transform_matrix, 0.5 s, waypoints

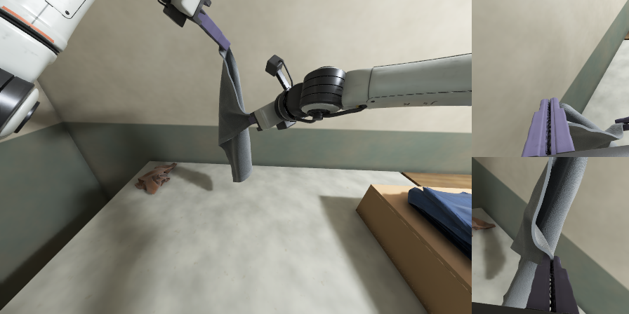R 653 -1 1198, 80 40 -44, 55 -78 29, 3. L 699 97 1399, 73 -48 -49, -67 -67 -33, 3. Base. Head 6 32. Camera 159 9 1358, 85 8 -52, 10 -100 0
right matrix: 0.231 0.550 0.803 0.653 0.476 -0.783 0.399 -0.001 0.848 0.290 -0.442 1.198; gripper: 0.003
left matrix: 0.174 -0.666 0.726 0.699 -0.568 -0.670 -0.478 0.097 0.804 -0.329 -0.495 1.399; gripper: 0.003
base: 0.000 0.000 0.000
head: 0.100 0.552

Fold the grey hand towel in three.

right matrix: 0.175 0.560 0.810 0.660 0.612 -0.706 0.356 -0.025 0.772 0.433 -0.466 1.213; gripper: 0.002
left matrix: 0.382 -0.535 0.753 0.700 -0.303 -0.843 -0.445 0.109 0.873 -0.058 -0.484 1.391; gripper: 0.000
head: 0.099 0.554
